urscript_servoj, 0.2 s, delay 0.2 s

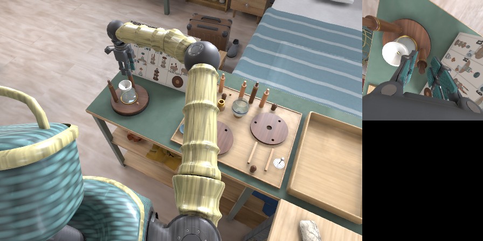R joints 101 7 65 66 111 75 -22, 886 101 173, -1 0 -100, 97 -26 -1, 35. Torso joints 687. Camera 1 -215 1065, 54 3 -84, 3 -100 -2
servoj([1.7695, 0.1222, 1.1421, 1.1460, 1.9372, 1.3033, -0.3801])
rq_move(175)
set_torso([0.687])

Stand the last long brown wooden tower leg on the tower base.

servoj([1.8262, 0.1526, 1.1650, 1.1727, 1.9627, 1.3512, -0.3781])
